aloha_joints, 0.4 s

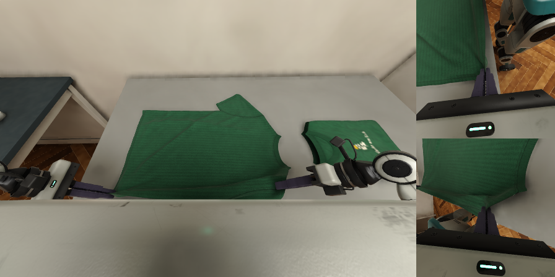R joints -33 48 20 132 82 -85 19, 253 -249 860, 4 56 -83, 3 -83 -55, 3. L joints 90 108 -122 124 -76 57 -85, 228 336 850, 1 -50 -87, -100 -2 0, 4. Torso joints 397. Base. Head 0 58. Camera 139 0 1351, 53 0 -85, 0 -100 0
[1.564, 1.890, -2.123, 2.170, -1.319, 0.994, -1.488, 0.03, -0.572, 0.845, 0.344, 2.299, 1.439, -1.476, 0.334, 0.02, 0.397, 0.000, 0.000, 0.000, 0.000, 1.014]

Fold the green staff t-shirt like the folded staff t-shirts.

[1.579, 1.876, -2.041, 2.173, -1.283, 1.079, -1.437, 0.02, -0.524, 0.902, 0.389, 2.327, 1.538, -1.533, 0.414, 0.00, 0.397, 0.000, 0.000, 0.000, 0.000, 1.013]
